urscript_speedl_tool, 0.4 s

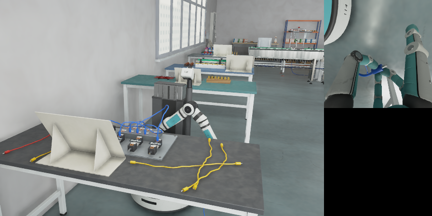R 449 1170 1892, 1 100 0, 54 -1 -84, 10, tips 0 -13 131, 96 -31 142, 6 10 130, -8 11 131, -89 -29 145. Base. Camera 1499, 0 29 96, 100 -1 0

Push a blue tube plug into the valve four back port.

speedl(in_tool([-0.026, 0.013, -0.246, 0.00, 0.00, 0.00]), a=5)
rq_move(255)
set_thumb([0.000, 0.000, 0.000])
set_index([0.000, 0.000, 0.000])
set_middle([0.004, 0.000, 0.002])
set_ring([-0.001, -0.003, -0.001])
set_little([0.000, 0.000, 0.000])
set_base([0.000, 0.000, 0.000])
